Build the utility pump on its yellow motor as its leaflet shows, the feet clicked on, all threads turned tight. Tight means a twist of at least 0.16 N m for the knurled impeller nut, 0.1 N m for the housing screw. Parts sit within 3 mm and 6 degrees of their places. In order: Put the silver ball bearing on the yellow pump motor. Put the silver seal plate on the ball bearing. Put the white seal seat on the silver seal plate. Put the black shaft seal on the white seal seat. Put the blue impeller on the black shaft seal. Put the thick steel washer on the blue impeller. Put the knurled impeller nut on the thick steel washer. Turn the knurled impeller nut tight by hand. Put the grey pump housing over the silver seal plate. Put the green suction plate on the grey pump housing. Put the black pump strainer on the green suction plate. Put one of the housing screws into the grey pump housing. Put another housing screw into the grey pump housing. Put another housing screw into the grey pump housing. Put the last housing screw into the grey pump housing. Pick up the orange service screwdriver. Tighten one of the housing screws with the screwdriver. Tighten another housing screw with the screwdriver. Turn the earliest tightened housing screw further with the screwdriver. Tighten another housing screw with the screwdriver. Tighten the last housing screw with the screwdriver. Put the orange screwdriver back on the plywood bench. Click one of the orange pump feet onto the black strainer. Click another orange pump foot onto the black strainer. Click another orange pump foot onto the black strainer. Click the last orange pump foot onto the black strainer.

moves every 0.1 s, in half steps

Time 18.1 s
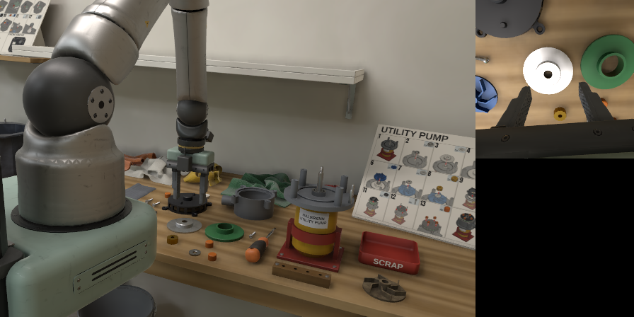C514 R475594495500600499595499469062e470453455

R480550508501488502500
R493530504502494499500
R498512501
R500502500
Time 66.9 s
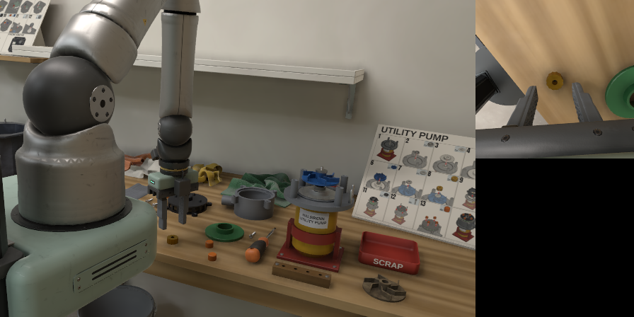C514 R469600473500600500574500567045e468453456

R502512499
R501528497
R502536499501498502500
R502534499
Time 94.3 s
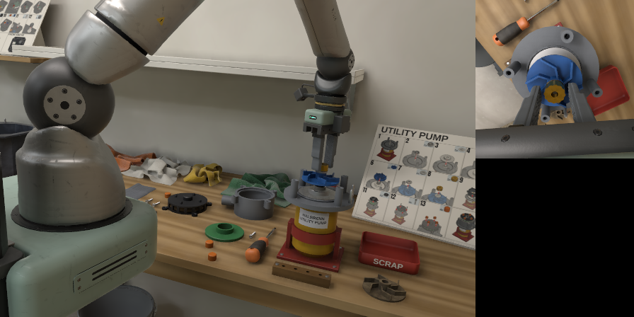C514 R552558467500600500566500575035e504447410

R498500501500416500500
R500500500500446500500
R500500500500476500500
R500500500
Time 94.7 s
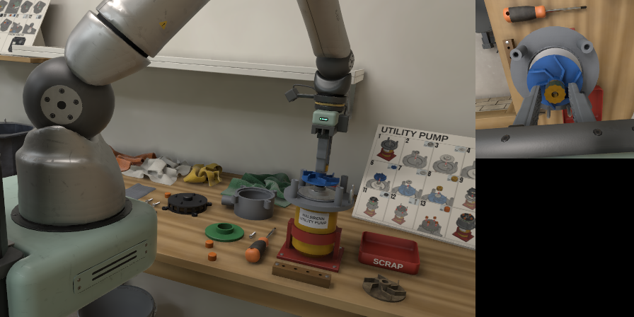C514 R552558467500600500538500593035e506448407

hold
hold
R500500500500502500465
hold
hold
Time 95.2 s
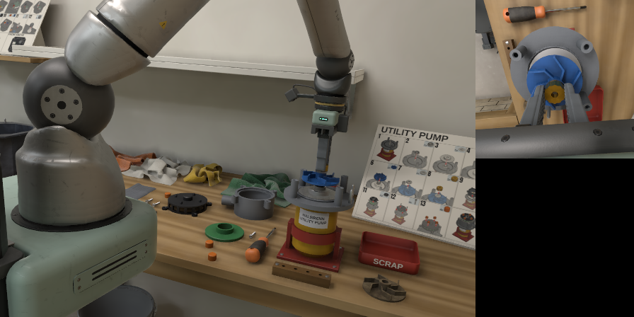C514 R552558467500600500538500592024e506448407

hold
R500500500501526502500
R500500500501572502500
R500500500501606502500
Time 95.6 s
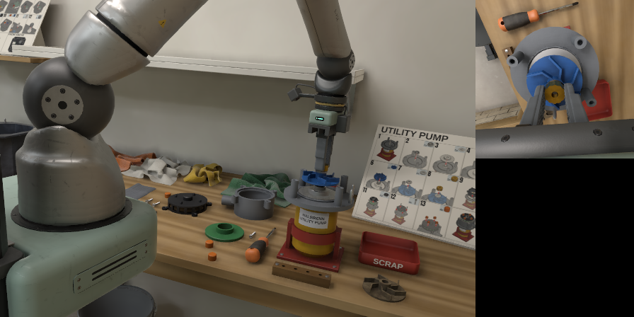C514 R552558467500600500560500580024e505448409

R500500500500616500500
R500500500500618500500
R500500500500618500500
R500500500499618503500
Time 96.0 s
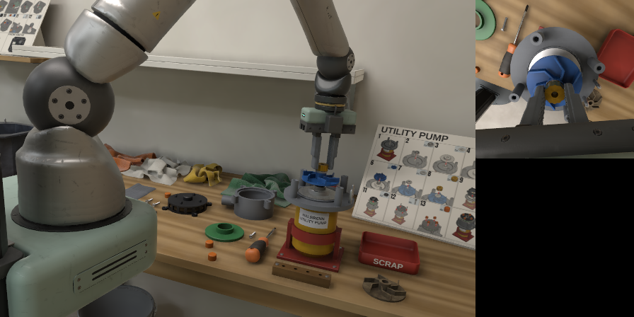C514 R552558467500600501600500503024e500445416

R500500500499616503500
R500500500498616501500
R500500500500618500500
R500500500501618502500
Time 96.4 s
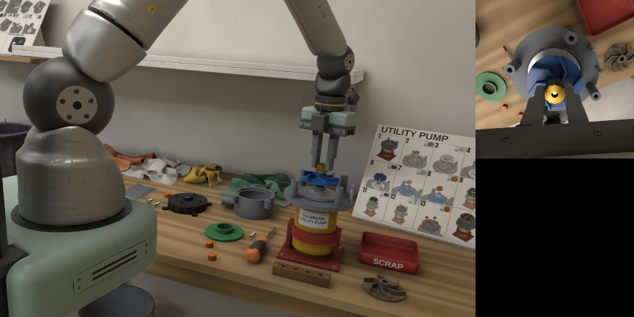C514 R552558467500600500565500424024e495444423

R500500500501618502500
R500500500500618500500e485500523
R500500500500618500500
R500500500501618502500
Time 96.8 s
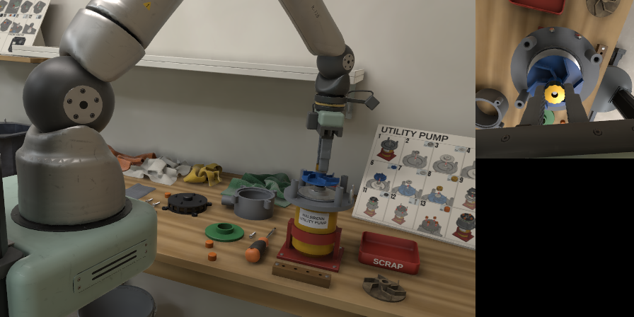C514 R552558467500600501482501402024e491444428

R500500500501618502500
R500500500498618501500
R500500500498618501500
R500500500499618503500
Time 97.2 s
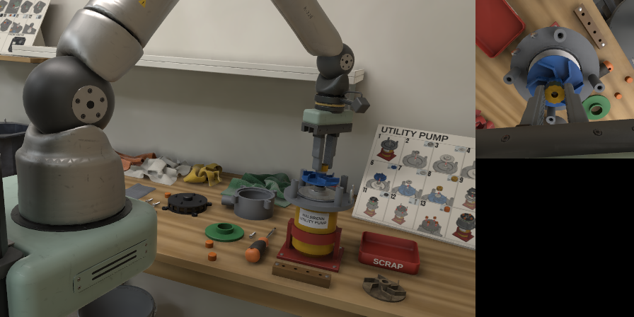C514 R552558467500600501418500443024e487445435

R500500500501616502500
R500500500500604500500
R500500500498584501500
R500500500498556501511
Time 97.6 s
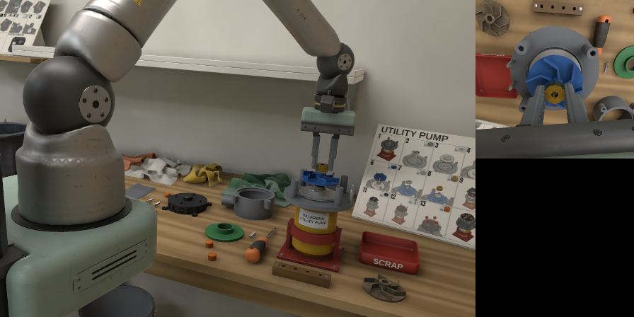C514 R552558467500600501404500528024e483447441

R500500500500524500500
hold
hold
R500500500498472501500
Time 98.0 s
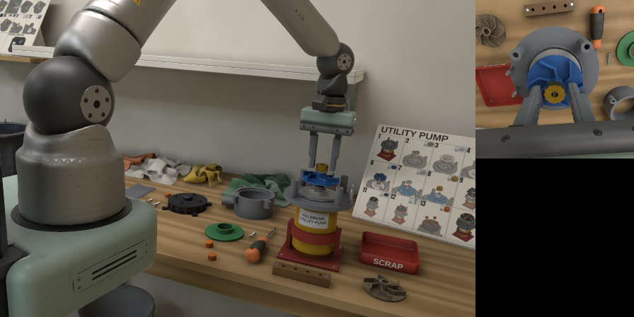C514 R552558467500600501408500538035e482447442

R500500500500426500500
R500500500500394500500
R501500497500384500500
R500500500500382500500
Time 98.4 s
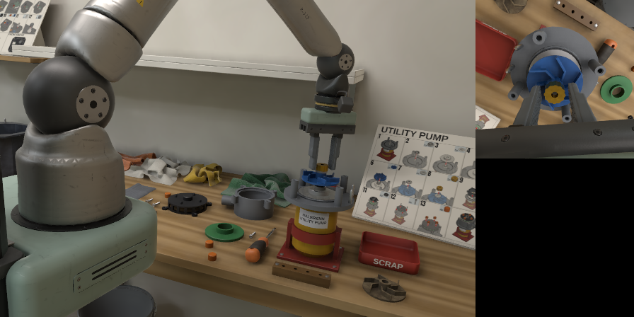C514 R552558467500600500405500469035e486446437

R500500500500382500500
R500500500500382500500
R500500500502382499500
R500500500502382499500e526496462
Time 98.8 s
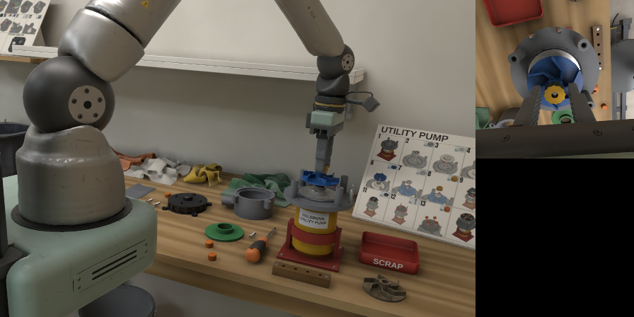C514 R552558467500600501464501407035e490445430

R500500500500382500500
R500500500500384500500
R498500501500384500500
R500500500500382500500
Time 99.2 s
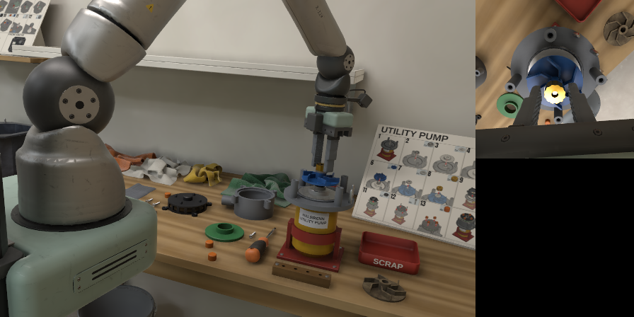C514 R552558467500600501550501414035e495444423

R502500499500382500500
R500500500500384500500
R500500500500382500500
R500500500502382499500
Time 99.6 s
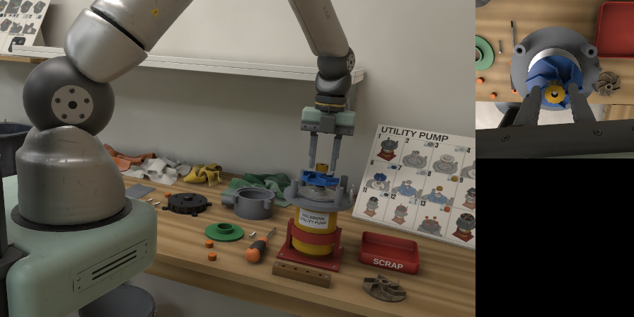C514 R552558467499600500599501485035e499445417

R500500500502382499500
R500500500500384500500
R500500500500384500500
R500500500502382499500
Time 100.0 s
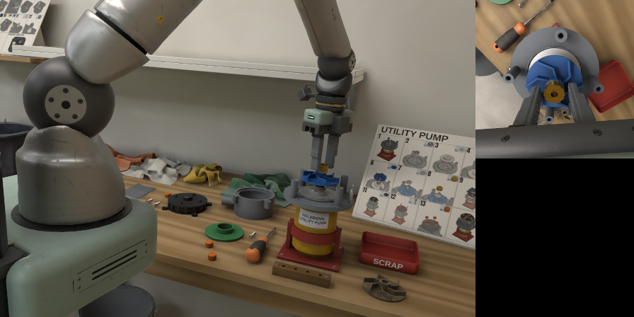C514 R552558467499600500574500568035e504447411

R500502500502384499500e526514464
R500502500500412500500
R500500500500458500500
hold
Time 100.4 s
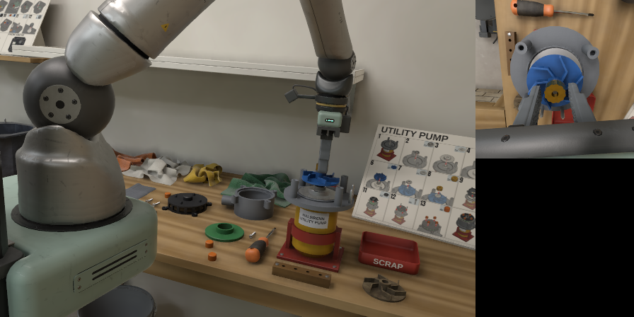C514 R552558467499600501520500598035e508450405

hold
hold
R500500500500500500465
hold
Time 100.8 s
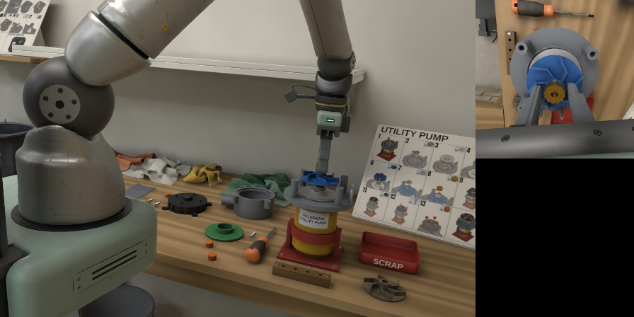C514 R552558467499600501519500598025e508449405

hold
hold
R500500500499528498500
R500500500499574498500
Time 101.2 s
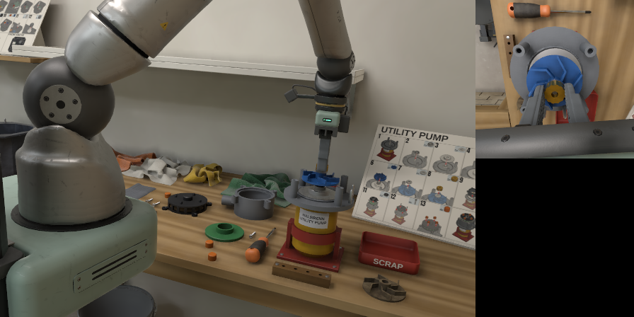C514 R552558467500600500535500594025e507449406

R499500498500606500500
R499500498500616500500
R499500498500618500500
R500500500500618500500
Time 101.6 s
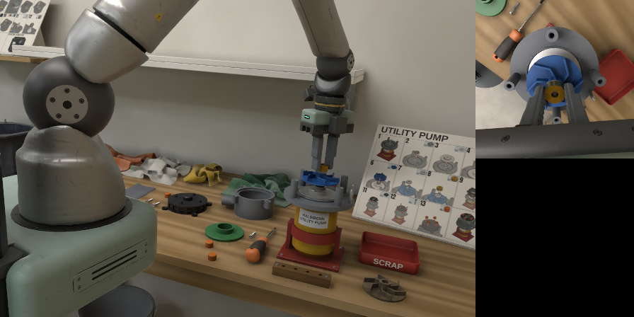C514 R552558467500600501594499533024e502446413

R499500498498618501500
R499500498498618501500
R499500498500618500500
R499500498500618500500
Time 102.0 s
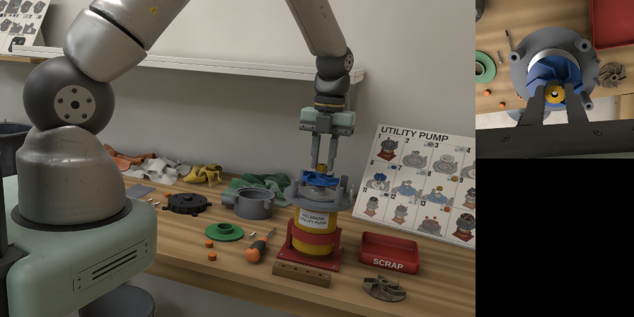C514 R552558467501600500585500447024e497445420

R499500498501618502500e485498523
R501500497501618502500
R501500497501618502500
R500500500500618500500
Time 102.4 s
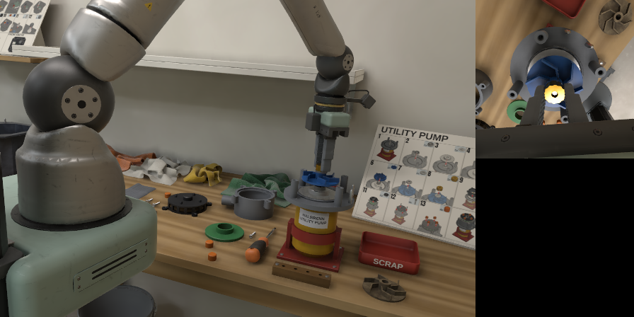C514 R552558467500600500512500401024e493444426

R500500500500618500500
R501500497500618500500
R501498497500618500500
R501498497500618500500
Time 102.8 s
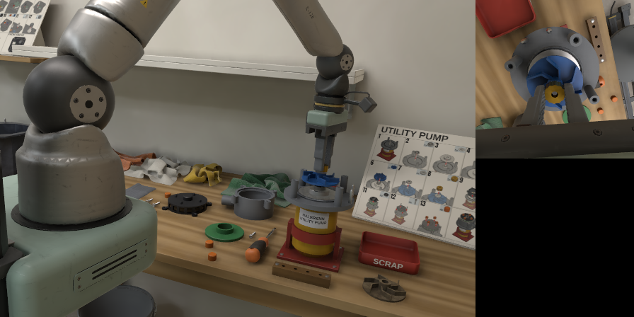C514 R552558467500600500431500428024e488445433

R501498497500618500500
R501498497500620500500
R501498497500620500500e481506525
R500498500500620500500
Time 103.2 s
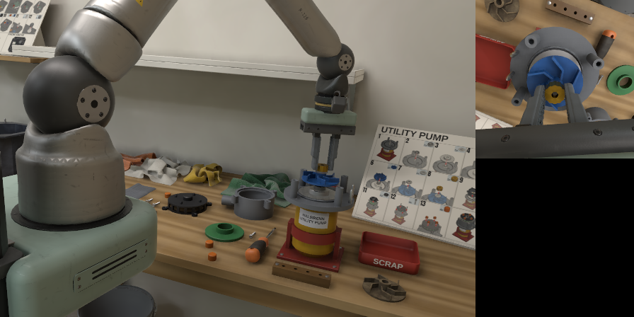C514 R552558467500600500400500496024e484446439

R500498500500592500500
R501498502500546500500
hold
R502500499499504498500
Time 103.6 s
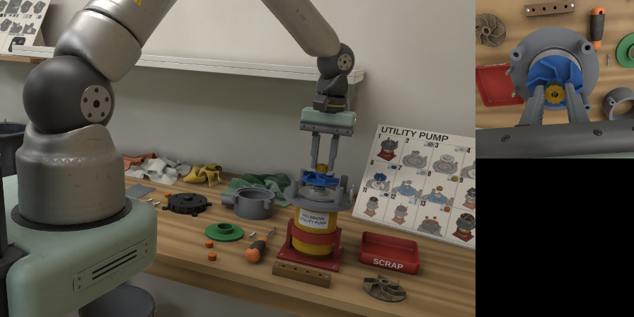C514 R552558467500600500407500537026e482447442

hold
hold
R502500499500502500510
hold
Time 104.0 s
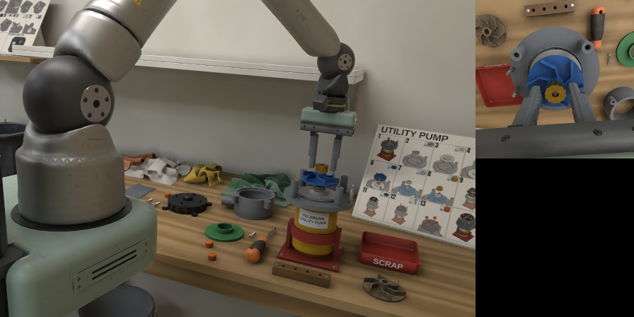C514 R552558467500600500407500538036e482447442

hold
hold
R498490501500498500500
R498472501500494500500
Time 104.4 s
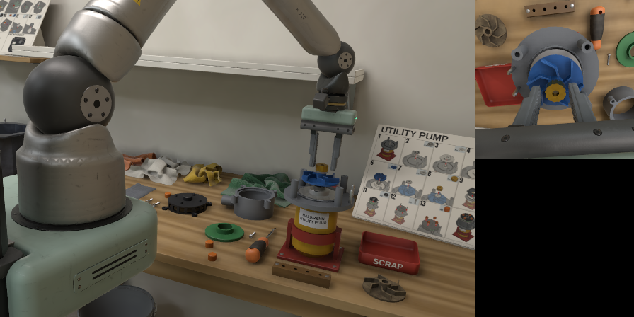C514 R552557467500600500407500537036e482447442

R486454512500476500500
R464442534500448500500
R444460553500424500500
R434500565499408498500
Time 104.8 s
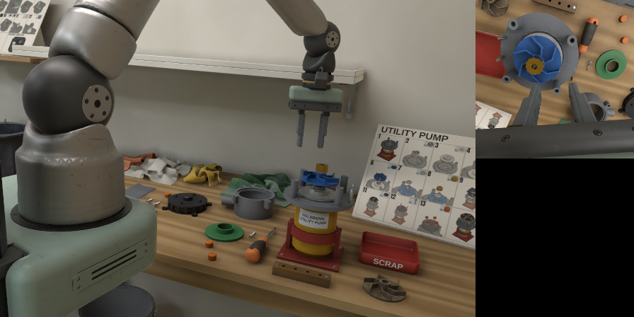C514 R543548475500600500400500494036e476442438

R435532567500402500494
R439542561500402500500
R444546553500402500500
R448548552500400500500
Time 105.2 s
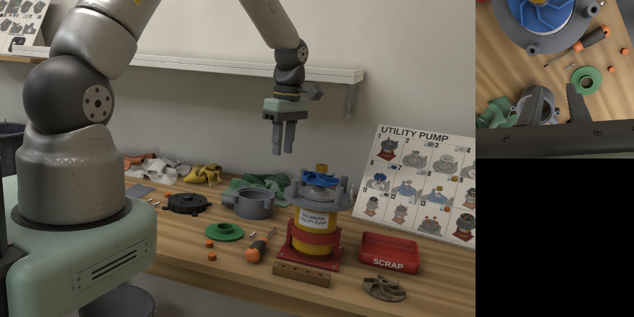C514 R530557489501600500432500427030e476443440

R451548550500400500500
R453548549500402500500
R454548551500402500500
R455550552500402500500
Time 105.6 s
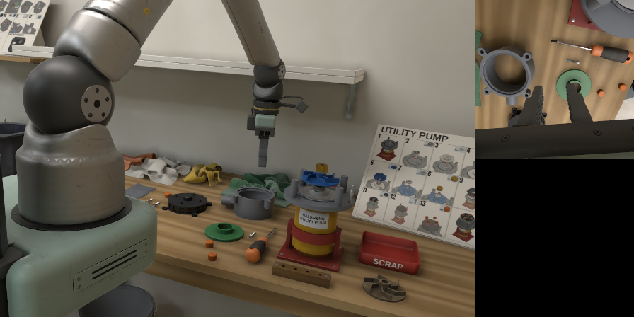C514 R521566498501600500491500400030e479448445

R454550555500402500500
R456550559500400500500e526540529
R458554567500400500500e528550533
R461556576500402500500
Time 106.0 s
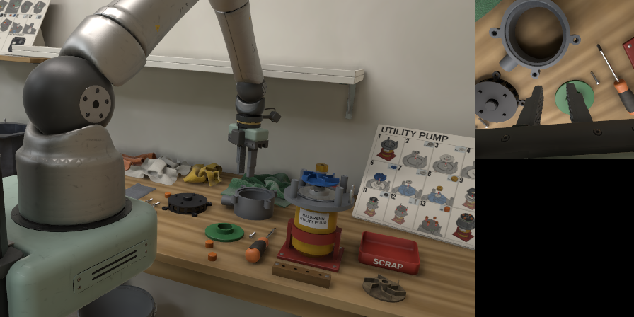C514 R510580514500600500570500428030e484457452

R469554579500412500500
R483546576500428500500
R497532564500450500500
R504518543500470500500
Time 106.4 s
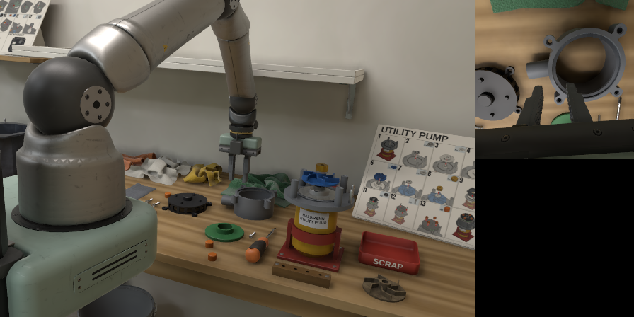C514 R508588529500600499595500469030e488471461

R505508522503486501500
R505502509
R501500502500500500500
hold
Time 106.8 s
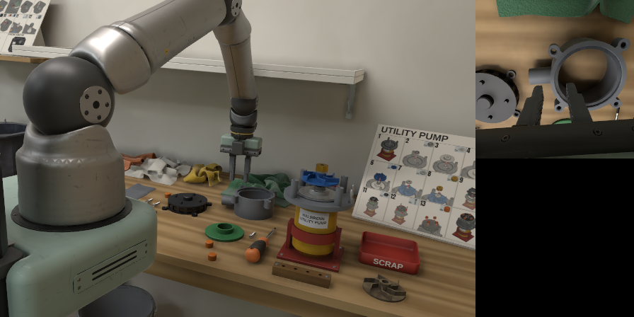C514 R508589531500600500596500472030e489474462

hold
R500514500
R499528498
R499536498
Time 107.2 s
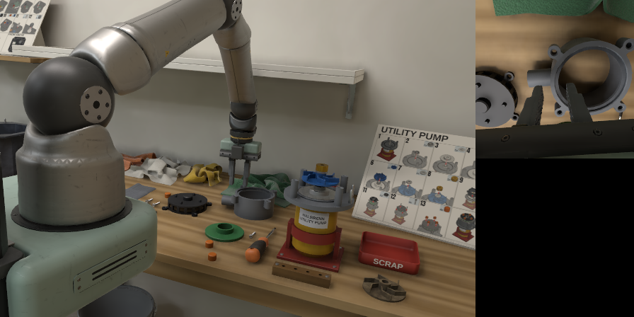C514 R508593531500600500596500472030e489476463

R499534498
R500530500
R500522500
R500512500
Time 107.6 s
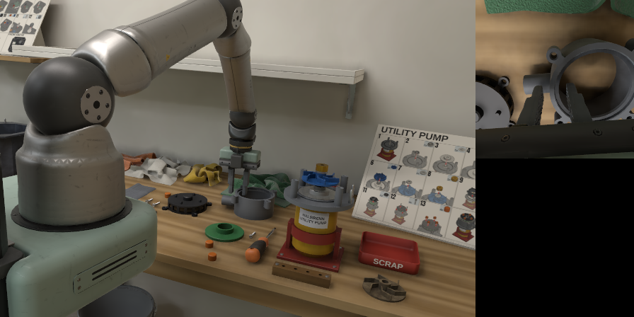C514 R508599530500600500596500472030e489480465

R500504500500498500500
hold
R500498500500500500470
hold
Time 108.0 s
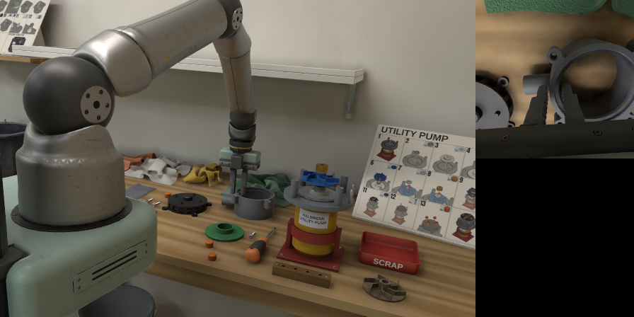C514 R508599530500600500596500473012e489480465

hold
R500500500
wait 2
R500490500
R498480496500502500500
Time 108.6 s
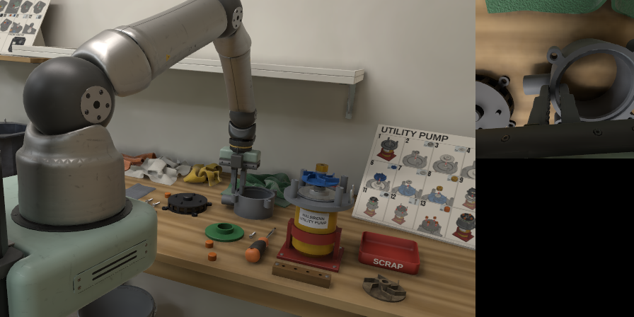C514 R508598530500600500596500473012e489480465

R492466480500510500500
R485452458500520500500
R483430437499536498500
R487414421499550498500
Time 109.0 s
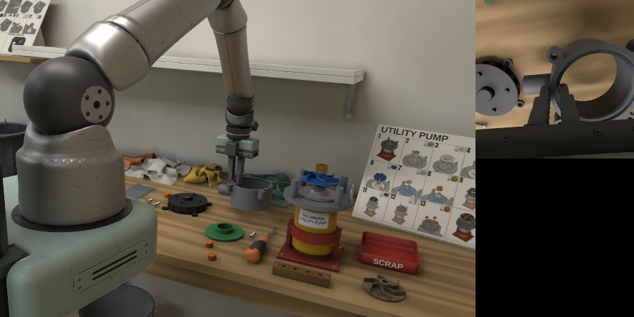C514 R505585520500600500588500453012e486467459

R496406417500562500500
R507402418500570500500
R519400423498574501500
R531400428498580501500
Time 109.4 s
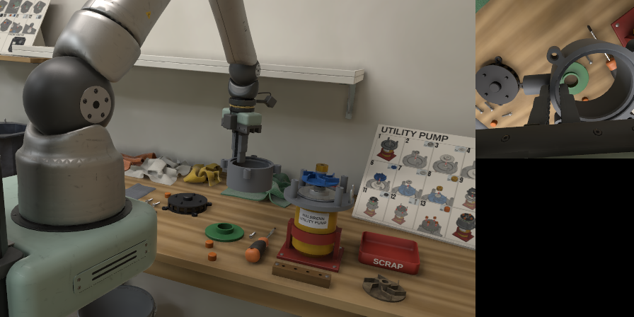C514 R507564503500600501552500415012e478447444

R542402433498584501500
R550402436500588500500
R558402441499590498500
R564402445497592499500
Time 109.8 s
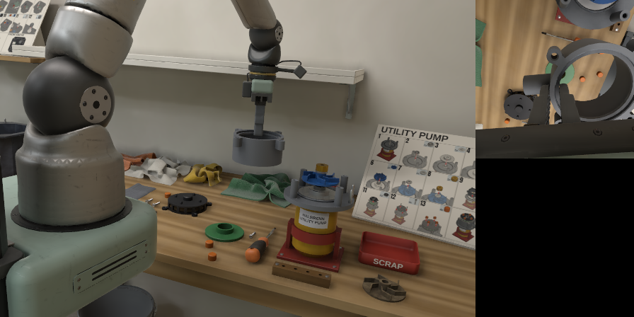C514 R518543489500600500487500401012e471436431

R569406451498594501500
R575410453500592500500
R580412454500590500500
R583416455500590500500
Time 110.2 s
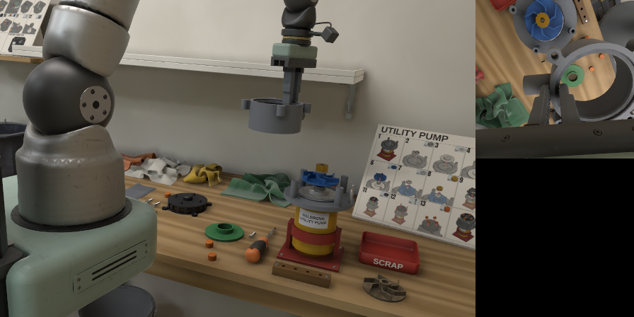C514 R535523478500600501426500433012e469433425

R588426453500588500500
R592440448498584501500e534510501
R597476448498578501500
R595520449499572498500
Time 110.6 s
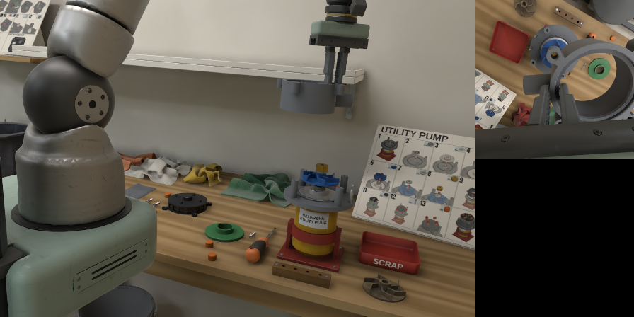C514 R552513468499600500402499483012e476435425

R570568462499566498500
R542598476500560500500
R521604489500548500500
R509590495500534500500
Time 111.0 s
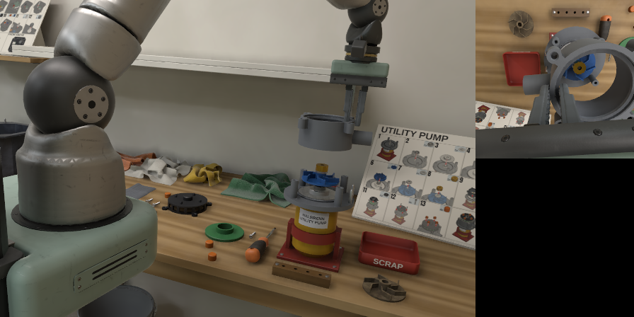C514 R564534462500600500405500531012e484442431

R499562498500518500500
R498536501500506500500
R498514501
hold
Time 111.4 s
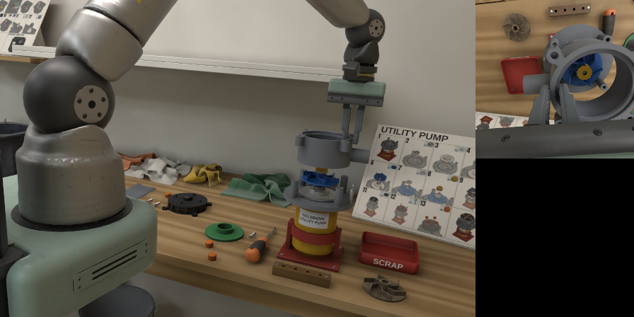C514 R564542462501600500407500536012e486445434

R498500501501500502500
hold
R500500500
R500504500499500503500
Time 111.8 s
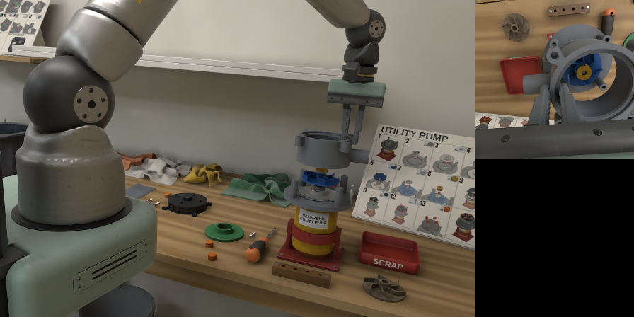C514 R564542462500600500407500536012e487445434

R500512500
R502520499501502502500
R500524500
R500526500
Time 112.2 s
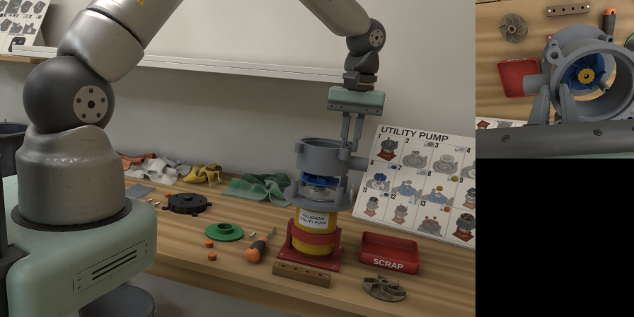C514 R564547462499600500407499537012e488446435

R500526500
R499530498
R500534500
R500536500
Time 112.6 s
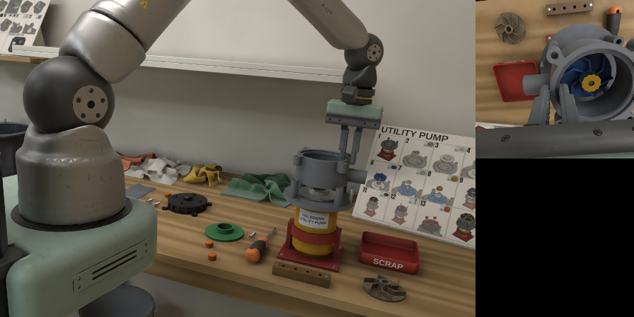C514 R564554462499600500407499537012e490449437

R500536500
R498530501
R498524501
R498516501
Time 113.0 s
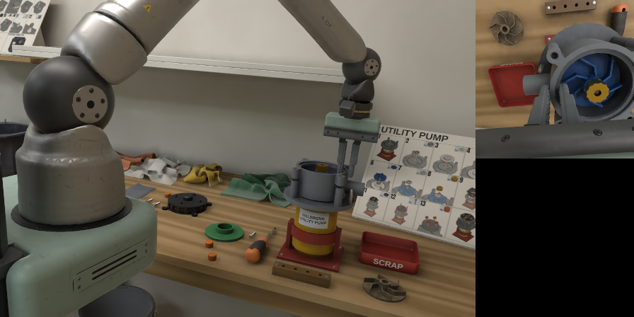C514 R564560462499600500407499537012e492452439

R500512500
hold
hold
R500502500500500500510
